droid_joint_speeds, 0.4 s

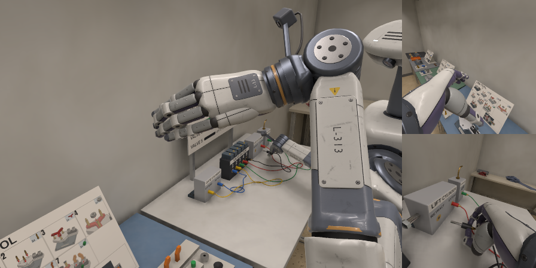R joints 22 24 18 65 -26 -52 83, 595 -647 47, 46 -19 -87, 1 -98 22, 2, tips 18 34 106, 19 57 108, 7 45 63, -10 43 56, -22 41 51. L joints -57 86 127 133 76 -107 96, 343 433 615, 73 -16 -67, -41 -88 -24, 96, tips 15 12 123, 21 -106 124, 4 -106 125, -13 -107 122, -28 -104 102. Torso joints 811. Base. Camera 71 803 773, 52 -77 -37, -83 -56 -1

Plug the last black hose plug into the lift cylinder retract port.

[0.24, -0.01, -0.07, -0.42, -0.22, 0.12, 0.20, 1.00, 0.000, 0.000, 0.000, 0.000, 0.000, 0.000, 0.000, 0.000, 0.000, 0.000, 0.000, 0.000, 0.000, 0.000, 0.000, 0.00, 0.01, 0.00, 0.00, 0.00, -0.01, 0.01, 0.00, 0.000, 0.000, 0.000, 0.000, 0.000, 0.000, 0.000, 0.000, 0.000, 0.000, 0.000, 0.000, 0.000, 0.000, 0.000, 0.000, 0.000, 0.000, 0.000]
